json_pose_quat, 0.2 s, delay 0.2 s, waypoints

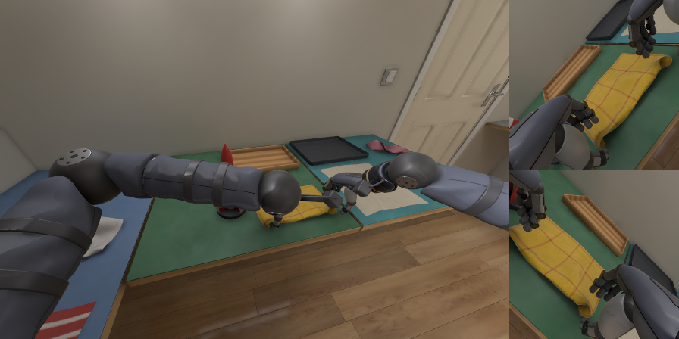R 496 -287 853, 7 2 -100, 94 34 7, 42, tips 15 18 124, 21 75 125, 4 75 125, -12 76 122, -28 78 109. L 463 -95 853, 7 1 -100, -98 16 -7, 42, tips 15 -18 125, 21 -76 125, 4 -75 126, -12 -76 121, -28 -78 109. Base. Head -5 33. Camera 139 -8 1223, 84 -7 -54, -9 -100 0
{"right": {"position": [0.496, -0.287, 0.853], "rotation": [0.025, 0.573, 0.819, 0.027], "gripper": 0.042, "thumb": [0.015, 0.018, 0.124], "index": [0.021, 0.075, 0.125], "middle": [0.004, 0.075, 0.125], "ring": [-0.012, 0.076, 0.122], "little": [-0.028, 0.078, 0.109]}, "left": {"position": [0.463, -0.095, 0.853], "rotation": [0.033, -0.647, 0.762, -0.018], "gripper": 0.042, "thumb": [0.015, -0.018, 0.125], "index": [0.021, -0.076, 0.125], "middle": [0.004, -0.075, 0.126], "ring": [-0.012, -0.076, 0.121], "little": [-0.028, -0.078, 0.109]}, "base": [0.000, 0.000, 0.000], "head": [-0.088, 0.575]}

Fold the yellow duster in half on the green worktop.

{"right": {"position": [0.506, -0.287, 0.848], "rotation": [0.008, 0.573, 0.819, 0.012], "gripper": 0.052, "thumb": [0.015, 0.013, 0.124], "index": [0.021, 0.080, 0.125], "middle": [0.004, 0.080, 0.125], "ring": [-0.012, 0.081, 0.122], "little": [-0.028, 0.083, 0.109]}, "left": {"position": [0.473, -0.096, 0.848], "rotation": [0.012, -0.647, 0.762, -0.009], "gripper": 0.052, "thumb": [0.015, -0.013, 0.125], "index": [0.021, -0.080, 0.126], "middle": [0.004, -0.080, 0.126], "ring": [-0.012, -0.081, 0.121], "little": [-0.028, -0.083, 0.109]}, "head": [-0.086, 0.556]}
